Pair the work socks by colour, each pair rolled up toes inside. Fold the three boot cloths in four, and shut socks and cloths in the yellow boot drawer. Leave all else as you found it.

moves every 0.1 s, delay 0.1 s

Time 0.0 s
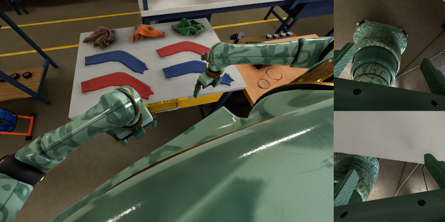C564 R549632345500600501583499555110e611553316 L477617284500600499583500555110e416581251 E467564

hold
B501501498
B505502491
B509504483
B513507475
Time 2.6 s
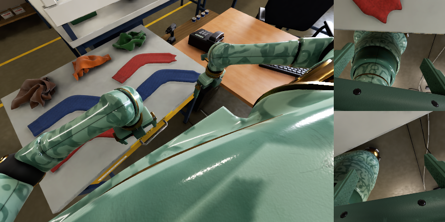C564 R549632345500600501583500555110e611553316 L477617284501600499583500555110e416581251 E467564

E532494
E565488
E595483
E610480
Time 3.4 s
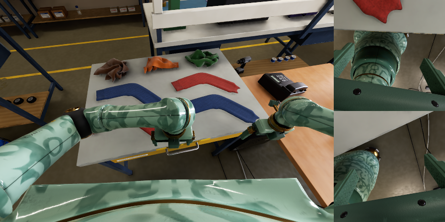C558 R602634298500600500600500500110e637555240 L508619287500600499600500500110e439583294 E500558

hold
hold
hold
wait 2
R491498505500502500460 L492499507500499500460e491495504
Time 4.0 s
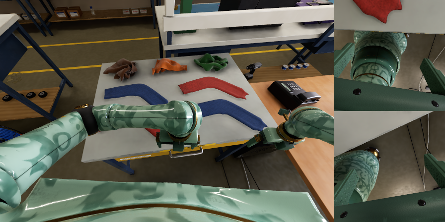C557 R605634294501600500600500496110e638555234 L510619287500600499600500496110e441583296 E503557

R480496510500503500460 L484499515500499500460e481490507
R470494515500505500460 L476499523500499500460e473492504
R464494519500506500476 L471499528500498500465e469496499
R460493521500507500500 L468499529500497500500e468498496
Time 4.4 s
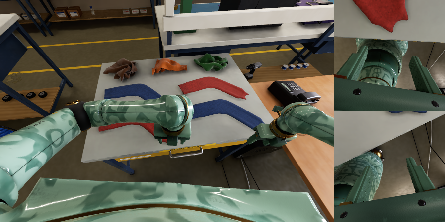C557 R597633298500600500600500491050e635562238 L504619293500600499600500497070e434580298 E503557

R460493521500507500500 L467498530e470498494
R460493520500507500500 L467498530500498500500e472497494
R460493520500507500500 L468499530500497500500e475497493
R461493520500506500500 L469499530e478497493
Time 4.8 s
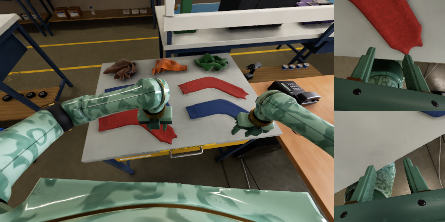C557 R577630308500600500598500479046e623577255 L489618308501600499600499501046e418579295 E503557

R461493520500506500500 L468498530501498501500e480497493
R460493520500507500500 L468498530501497501500
R461493521500507500500 L468499529
R461493520501507500500 L468499529500498500500
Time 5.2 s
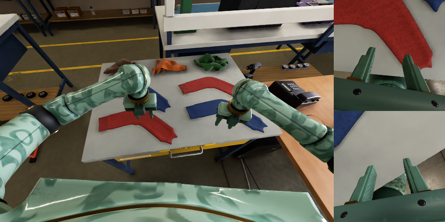C557 R560627317500600500595499469046e611581270 L475618321500600499600500505046e410578292 E503557

R461493520501507500500 L468498530500497500500
R461493520500507500500 L469498530e491498496
R460492520500506501500 L469498530501498500500e494500497
R460492520501506501500 L468498530501497501500e495498499
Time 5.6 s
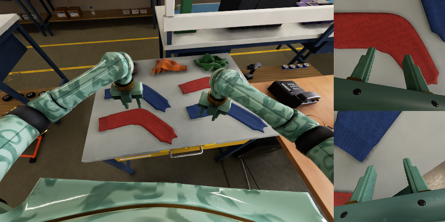C557 R543624326501600499591499459046e596580283 L461617334501600499600499508046e405576290 E503557

R461493520501507500500 L468498529501497501500
R461493520501507500500e461496520 L469498530501498500500
R461493520501507501500e460495517 L469498530501498500500
R461493520501507501500e459493516 L469498529501498500500
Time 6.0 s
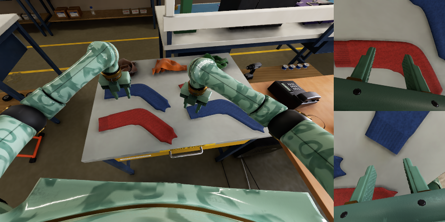C557 R526621335501600500587499450046e580578292 L447617347500600499599500512046e404574291 E503557

R461493521501507500500 L469498529501498501500
R460493521501506500500 L469498530500497501500
R461493520501506501500 L469498530
R461492520501507501500 L469498530501498500500
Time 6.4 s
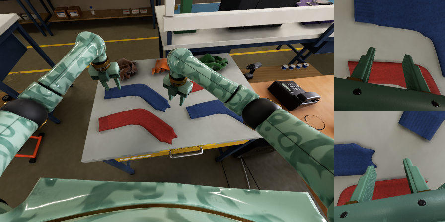C557 R508618344501600499581499442046e560572298 L433616360500600499599500515046e407571295 E503557

R463492520501507501500 L471498529502498500500e515489514
R470494516501505501500 L477498523501498501500e515489513
R479496511501503501500 L484499515
R490498506 L493498508
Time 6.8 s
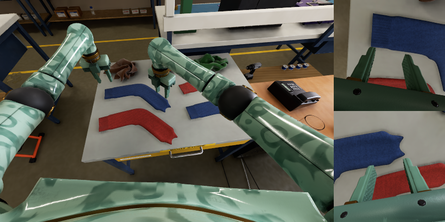C557 R494616351500600499576499435046e543564300 L421616371501600499598500518046e413565301 E503557

R497499502501501500500 L499498503
hold
hold
L500500500
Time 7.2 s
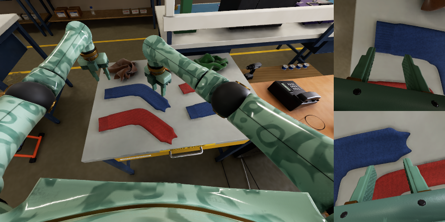C557 R492615352500600500575499434046e542563300 L420616373500600499598500518046e413565301 E503557

R500505500e500510499 L500505500e500508500
R500514500e499522499 L501514500e500519501
R500523500e499531500 L501523500e499527501
R500527500e499533500 L500526501e498529501
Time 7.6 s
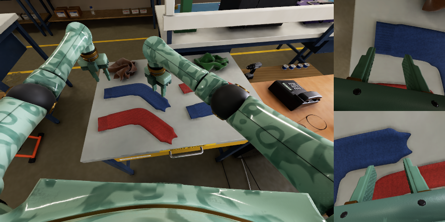C557 R492616351500600500575500434046e541565299 L420616372500600500598500518046e413566301 E503557

R500525500500500500500e499532501 L499525500e496528501
R500520499e500530502 L500520499e495526501
R500518499e501529502 L500518499e494524501
R501514500e501529502 L500513499e492522502
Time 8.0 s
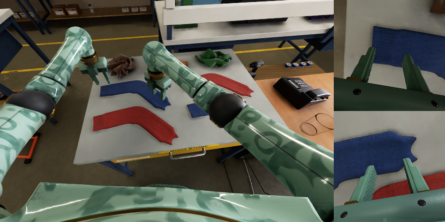C557 R492618347500600500575500434046e541572295 L420618368500600500598500518046e411571297 E503557

Re500522502 Le491514502
hold
hold
R500499498
